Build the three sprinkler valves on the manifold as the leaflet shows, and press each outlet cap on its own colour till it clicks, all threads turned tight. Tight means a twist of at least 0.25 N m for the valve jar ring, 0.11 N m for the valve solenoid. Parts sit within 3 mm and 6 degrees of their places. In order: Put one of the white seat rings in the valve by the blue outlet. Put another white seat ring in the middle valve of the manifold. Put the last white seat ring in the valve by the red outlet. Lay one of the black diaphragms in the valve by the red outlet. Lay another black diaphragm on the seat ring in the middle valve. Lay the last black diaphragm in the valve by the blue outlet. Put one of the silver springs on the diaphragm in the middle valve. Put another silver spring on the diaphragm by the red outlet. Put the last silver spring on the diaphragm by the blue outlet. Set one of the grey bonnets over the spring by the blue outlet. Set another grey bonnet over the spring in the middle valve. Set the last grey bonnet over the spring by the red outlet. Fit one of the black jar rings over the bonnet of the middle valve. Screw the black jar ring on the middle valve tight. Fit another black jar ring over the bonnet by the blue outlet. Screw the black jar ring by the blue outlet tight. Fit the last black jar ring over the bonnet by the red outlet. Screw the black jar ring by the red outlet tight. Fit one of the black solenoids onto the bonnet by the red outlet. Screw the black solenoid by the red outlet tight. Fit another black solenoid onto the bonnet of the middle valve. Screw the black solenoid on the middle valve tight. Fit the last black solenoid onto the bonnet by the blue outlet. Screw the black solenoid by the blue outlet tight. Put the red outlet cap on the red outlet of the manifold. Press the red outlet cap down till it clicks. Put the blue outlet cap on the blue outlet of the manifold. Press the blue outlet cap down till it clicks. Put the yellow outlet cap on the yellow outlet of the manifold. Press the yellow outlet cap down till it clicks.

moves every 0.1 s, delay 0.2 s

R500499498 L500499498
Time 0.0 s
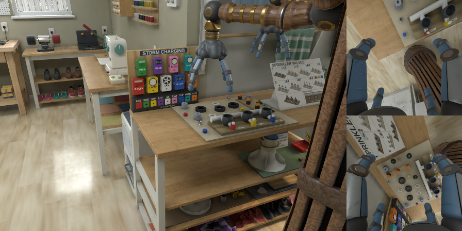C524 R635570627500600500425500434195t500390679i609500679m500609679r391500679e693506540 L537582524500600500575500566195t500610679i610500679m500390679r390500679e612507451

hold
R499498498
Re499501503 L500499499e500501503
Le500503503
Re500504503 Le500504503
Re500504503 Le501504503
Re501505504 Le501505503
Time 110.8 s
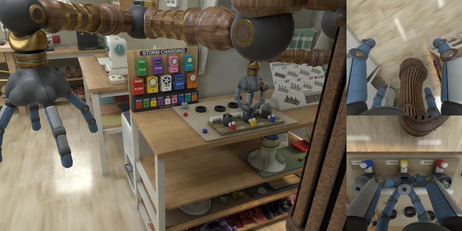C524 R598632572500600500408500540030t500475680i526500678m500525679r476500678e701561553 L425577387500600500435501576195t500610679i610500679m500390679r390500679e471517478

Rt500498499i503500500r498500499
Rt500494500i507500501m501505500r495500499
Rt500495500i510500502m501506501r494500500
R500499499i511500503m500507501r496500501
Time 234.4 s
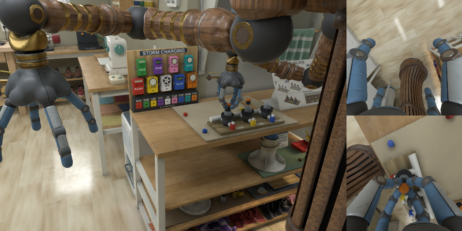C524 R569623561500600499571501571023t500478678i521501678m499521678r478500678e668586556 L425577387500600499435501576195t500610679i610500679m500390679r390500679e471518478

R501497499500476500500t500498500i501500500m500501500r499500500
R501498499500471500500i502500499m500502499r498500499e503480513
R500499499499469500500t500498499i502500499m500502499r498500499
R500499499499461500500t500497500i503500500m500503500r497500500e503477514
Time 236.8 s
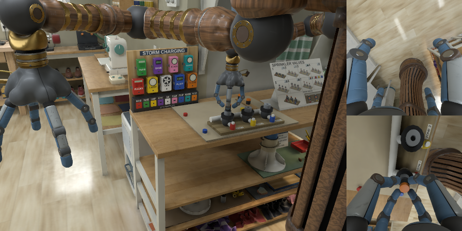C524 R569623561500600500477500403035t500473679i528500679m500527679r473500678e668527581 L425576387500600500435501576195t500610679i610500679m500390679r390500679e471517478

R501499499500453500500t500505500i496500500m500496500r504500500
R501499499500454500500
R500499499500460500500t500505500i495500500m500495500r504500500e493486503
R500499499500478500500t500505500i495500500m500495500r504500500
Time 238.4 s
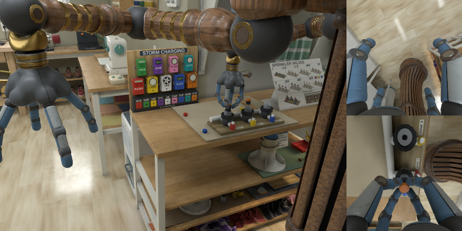C524 R569623561500600500453500412023t500480679i521500679m500522678r479500678e670532580 L425577387500600500435501576195t500610679i610500679m500390679r390500679e471518478

R500499499500547499500
R500499499500547500500
R500499499501548500500
R500499499501548500500e499521494
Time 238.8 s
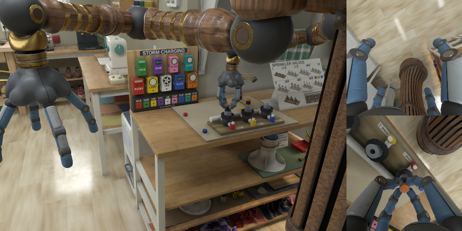C524 R569623561500600500406500467023t500479679i521500679m500522678r479500678e671540578 L425577387500600500435501576195t500610679i610500679m500390679r390500679e471518478

R500499499500548500500
R500499500500548500500e499521493
R500499500500549500500
R500499499501550500500
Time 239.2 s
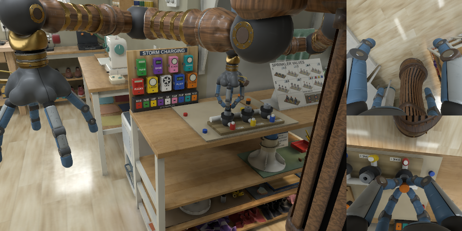C524 R569623561500600500408500539023t500479679i521500679m500522678r479500678e672550574 L425577387500600500435501576195t500610679i610500679m500390679r390500679e471518478

R500499499501550500500e497524491
R500499500500550500500i486501492m500486493r514498492
R500499500500550500500
R501499499501550500500e495526487
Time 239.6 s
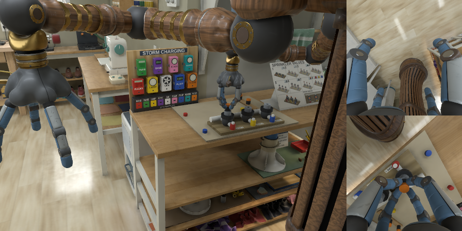C524 R569623561500600500461500592023t500479679i521500679m500522678r478500678e672561570 L425577387500600500435501576195t500610679i610500679m500390679r390500679e471518478

R501499499501550500500
R500499499500550500500e493527486
R500499499500544500500t500507496i491500495m500491496r509499495
R501499499501526500500t500502499i498500499m500498499r502500499e495507496
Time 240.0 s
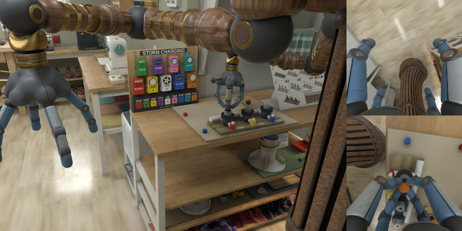C524 R569623561500600499537501593023t500479679i521500679m500521678r479499678e671574563 L425577387500600500435501576195t500610679i610500679m500390679r390500679e471518478

R501499499501505500500t500499500i501500500m500501500r499500500e501486509
R500499499500486500500t500499500i501500500m500501500r499500500e503475516
R500499499500475500500t500498500i502500500m500502500r498500500
R501499499500471500500t500498500i503500500m501502500r498500500
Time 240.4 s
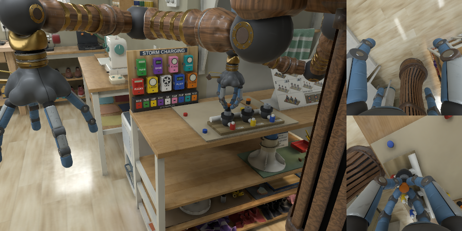C524 R569623561500600500571500570025t500478679i522500679m500523679r477500679e670577562 L425577387500600500435501576195t500610679i610500679m500390679r390500679e471518478

R501499499500467500500t500494500i505500500m501505500r495500500e501480511
R500499499500458500500t500495500r496500500
R501499499500452500500t500497499m500502500r498501500e500474513
R501499500500451500500
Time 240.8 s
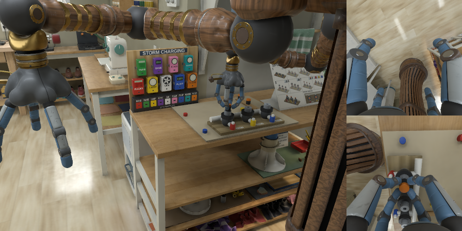C524 R569623561500600500534500594031t500475680i525500679m500525679r474499679e672568567 L425577387500600500435501576195t500610679i610500679m500390679r390500679e471518478

R501499500500452500500e499474512
R500499499499452500500
R500499499499452500500
R501499499500452500500e497476509
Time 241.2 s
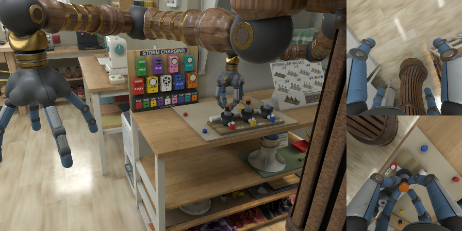C524 R569623561501600500461500592036t500472679i528500679m500528679r472500679e672556572 L425577387500600500435501576195t500610679i610500679m500390679r390500679e471518478

R501499499500452500500
R500499499500452500500
R500499499500452500500e496479507
R501499499500452500500
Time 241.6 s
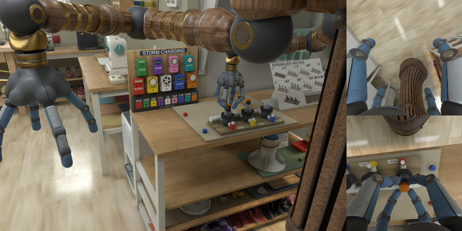C524 R569623561501600500409500541036t500472679i528500679m500527679r472500679e671545576 L425577387500600500435501576195t500610679i610500679m500390679r390500679e471518478

R501499499499452500500
R500499499499452500500e494480506
R500499500500452500500
R501499499500452500500
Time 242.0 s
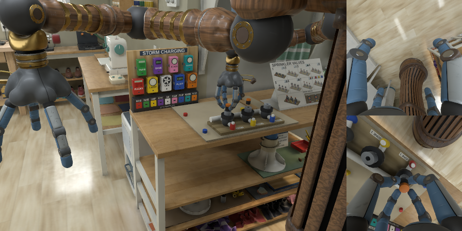C524 R569623561500600500405500468036t500472679i528500679m500527679r472500679e670537579 L425577387500600500435501576195t500610679i610500679m500390679r390500679e471518478

R501499499500453500500e494482504
R500499499500452501500
R500499499500452500500
R501499499500453500500e492484503
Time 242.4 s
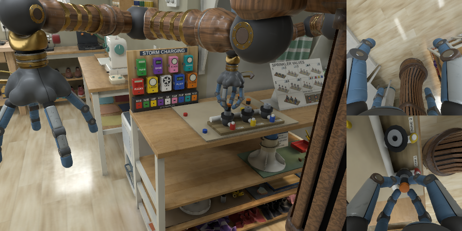C524 R569623561500600500452500412036t500472679i528500679m500527679r472500679e668528581 L425577387500600500435501576195t500610679i610500679m500390679r390500679e471518478

R501499499500453500500
R501499499500453500500t500501500i499500500m500499500r501500500
R500499499500454500500t500505500i495500500m500495500r505500500e492485503
R500499499500454501500
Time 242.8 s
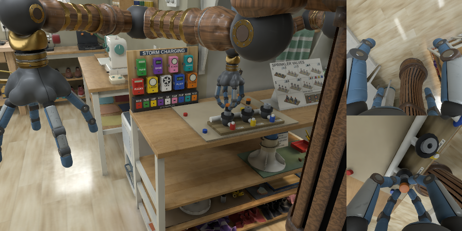C524 R569623561500600500515500401036t500472679i528500679m500527679r472500679e666520582 L425577387500600500435501576195t500610679i610500679m500390679r390500679e471517478

R501499499500460501500t500505500i495500500m500495500r505500500
R501499499500478500500t500505500i494500500m500495500r505500500
Rt500505500i494500500m500499500r505500500
Rt500502499i496500498m500496498r504500498
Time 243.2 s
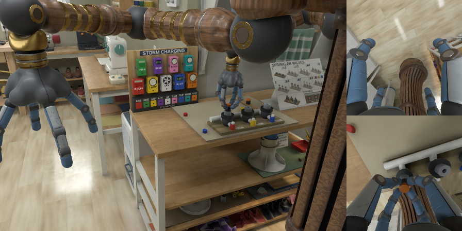C524 R569623561499600500580500439027t500477679i524500679m500523679r477500679e664514583 L425577387500600500435501576195t500610679i610500679m500390679r390500679e471518478

Rt500505496i491499494m500490494r509500494
Rt500509494i485499491m501484491r515500491
hold
hold
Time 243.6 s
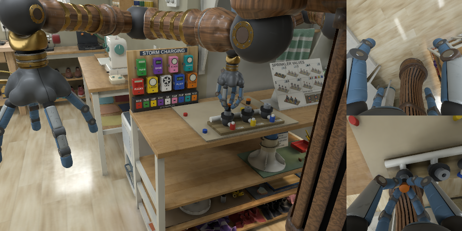C524 R569623561500600500583500444025t500478679i522501680m500523679r478500680e663514583 L425577387500600500435501576195t500610679i610500679m500390679r390500679e471518478

R500498499500519500500e499505501
R500498499500539500500t500510495i485500492m500485492r515501492
R501499499500547500500i484501491r515500492e503514499
R501499499500548500500
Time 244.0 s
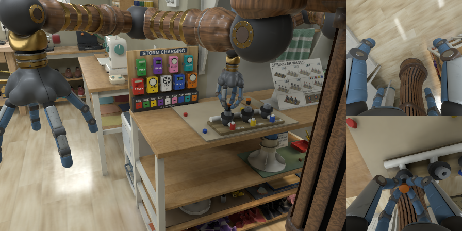C524 R569623561500600500575500434023t500479678i521500679m501521678r479501678e664515583 L425577387500600500435501576195t500610679i610500679m500390679r390500679e471517478

R500498499500548500500
R500498499500548500500e502517498
R500498499501548500500
R500499499501548500500e501517498
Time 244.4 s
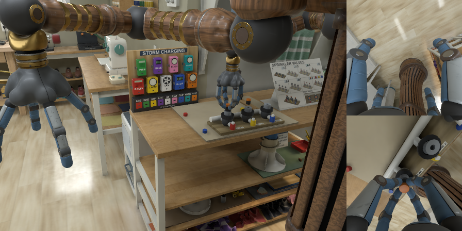C524 R569623561500600500512500401023t500479678i521500679m501521678r479501678e667522582 L425577387500600500435501576195t500610679i610500679m500390679r390500679e471518478

R500498499500548500500r515498492
R500498499500548500500e502516498
R500499499500548500500
R500498499500548500500
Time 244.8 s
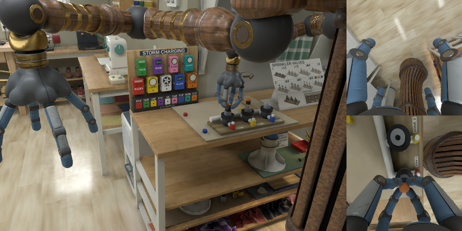C524 R569623561500600500441500419023t500479678i521500679m501521678r479501678e669529580 L425577387500600500435501576195t500610679i610500679m500390679r390500679e471518478

R500498499500548500500
R501498499500548500500e501520495
R500498499500548500500
R500499499500548500500i484502491m498485492e500519495
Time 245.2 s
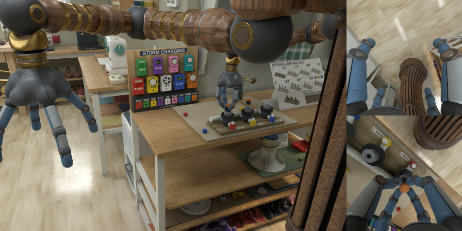C524 R569623561500600500402500480023t500479678i521500679m501521678r479500678e671538578 L425577387500600500435501576195t500610679i610500679m500390679r390500679e471518478

R500498499500548500500
R500498499500548500500
R500498499500549500500e499524492
R500498499501549500500
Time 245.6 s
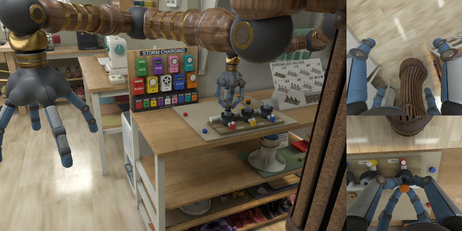C524 R569623561500600500415500552023t500479678i521500679m500521678r479500678e672547576 L425577387500600500435501576195t500610679i610500679m500390679r390500679e471518478

R500499499501548500500e498522492
R500498499500548500500
R500498499500549500500i484504492m496485493r515497492
R500498499500549500500i485505492m495486493r514495493e496525489
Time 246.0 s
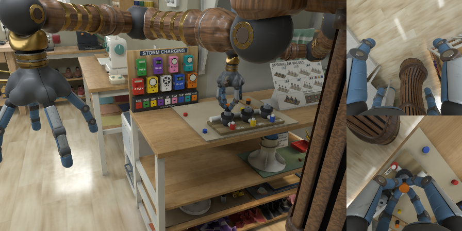C524 R569624561500600500473500596023t500479678i521499678m501521678r479501678e672558571 L425577387500600500435501576195t500610679i610500679m500390679r390500679e471518478

R501498499501533500500i485508492m492486493r515492492
R501499499501513500500i487510493m489486493r515487492
Ri487511493r516486492
Ri487512493m488487493r516485492
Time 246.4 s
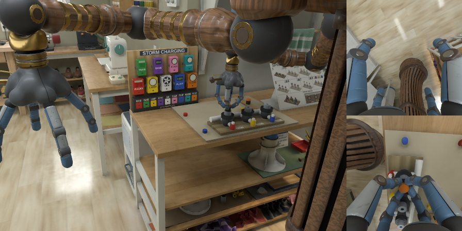C524 R569623561500600499534501594022t500479678i519496678m505520678r479507678e672568567 L425577387500600499435501576195t500610679i610500679m500390679r390500679e471518478

Rt500509495i489509494m491488494r514489493
R501499499t500504498i495504498m496495498r506496497e498495503
Rt500499500i500499500m501500500r500501500e499489506
Rt500499500i501499500m501501500r499501500
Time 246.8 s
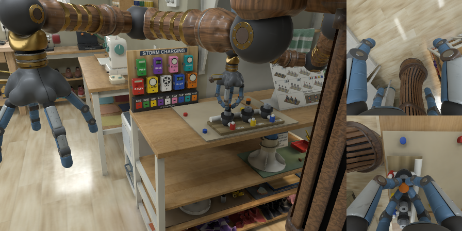C524 R569623561500600500539500592022t500479678i520497678m504520678r478505679e672568567 L425577387500600500435501576195t500610679i610500679m500390679r390500679e471518478

Rt500498500i502500500m500502500r499500500
Rt500498499i502501499m499502499r498500499
Rt500496499i505501499m499505499r495499499
Rt500496500i507503500m498506500r495497500
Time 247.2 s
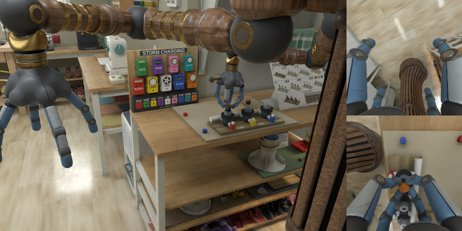C524 R569623561500600500539500592027t500476679i522496678m505522679r477506679e672565568 L425577387500600500435501576195t500610679i610500679m500390679r390500679e471518478

Ri505503501m497505501r496496501
Rm497503501r498496501
hold
Ri500501500m499501500r499498500e498495503
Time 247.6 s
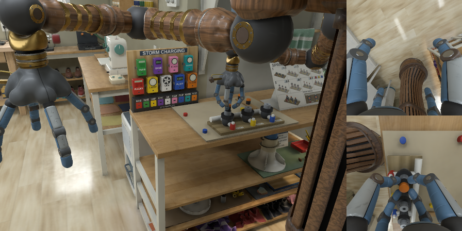C524 R569623561500600500539500592036t500472678i528499678m502528678r472503679e672565568 L425577387500600500435501576195t500610679i610500679m500390679r390500679e471518478

R501498499i500501500e498489506
R501493499e498489506
R501488499t500499500i501500500m499501500e497492505
R502480501500495500500e498488506
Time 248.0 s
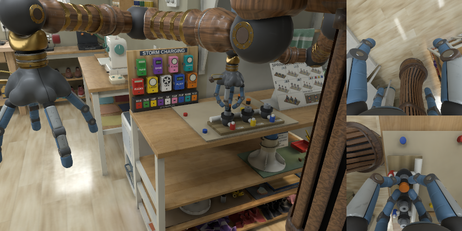C524 R569623561500600500539500592037t500472678i528500679m501529679r471500679e672563569 L425577387500600500435501576195t500610679i610500679m500390679r390500679e471518478

R504473506500488500500e501481508
R513477519500481500500e511477505
R523488534500476500500e522478499
R528499543499475500500e527481495
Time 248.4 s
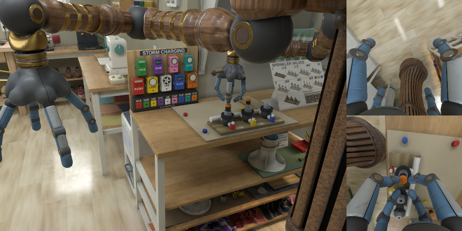C524 R570614563500600500527500596039t500471678i529500679m500529679r471500679e673557572 L425577387500600500435501576195t500610679i610500679m500390679r390500679e471518478

R529508545499475500500e524485494
R529514544500474500500e521489493
R528515542501474500500e516491494
R527516541501474500500e514491495
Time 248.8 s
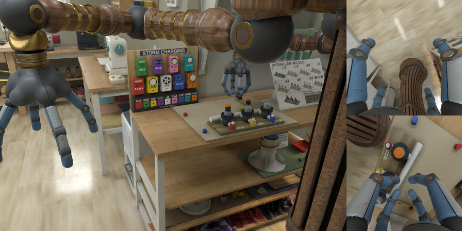C524 R582615583500600499488501599039t500471678i529500679m500529679r471500679e684548570 L425577387500600500435501576195t500610679i610500679m500390679r390500679e471518478

R527517542501474500500e511493496
R527518542501474500500e507493498
R527518541501474500500
R527517542501474500500
